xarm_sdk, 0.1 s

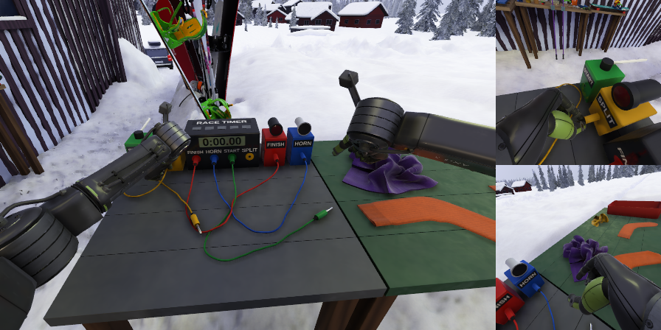R 589 -306 939, 63 18 -76, 26 -97 -1, 19, tips 15 23 124, 15 70 125, 7 44 74, -10 40 66, -21 39 60. L 738 169 829, 64 -19 -75, -5 -98 21, 0, tips 14 -38 125, 16 -54 126, 6 -45 63, -10 -43 56, -22 -42 51. Base. Camera 111 -11 1219, 84 -10 -54, -11 -99 0
right.set_servo_cartesian([589.2, -306.5, 938.7, -179.0, -40.9, 14.5])
right.set_gripper_position(168)
right.move_thumb(14.7, 23.1, 124.0)
right.move_index(14.7, 70.5, 124.9)
right.move_middle(6.6, 43.6, 74.0)
right.move_ring(-10.0, 40.1, 65.9)
right.move_little(-21.2, 39.1, 59.7)
left.set_servo_cartesian([738.2, 169.3, 828.9, 164.3, -39.2, 7.1])
left.set_gripper_position(0)
left.move_thumb(14.2, -38.5, 124.8)
left.move_index(16.1, -54.3, 126.3)
left.move_middle(6.2, -44.6, 63.2)
left.move_ring(-10.0, -43.4, 55.6)
left.move_little(-21.8, -41.8, 51.0)
base.move(0.0, 0.0, 0.0)

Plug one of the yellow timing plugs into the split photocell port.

right.set_servo_cartesian([589.3, -306.6, 938.6, -179.1, -40.9, 14.6])
right.move_thumb(14.8, 23.2, 124.0)
right.move_index(14.5, 70.0, 124.8)
right.move_middle(6.5, 43.8, 73.5)
right.move_ring(-10.0, 40.1, 65.8)
right.move_little(-20.9, 39.0, 59.7)
left.set_servo_cartesian([737.6, 168.9, 828.7, 164.2, -39.2, 7.0])
left.move_thumb(16.2, -45.0, 120.8)
left.move_index(17.6, -47.8, 122.3)
left.move_middle(6.3, -43.1, 66.2)
left.move_ring(-10.0, -41.9, 59.6)
left.move_little(-21.3, -40.8, 52.9)
base.move(0.2, 0.0, 0.0)
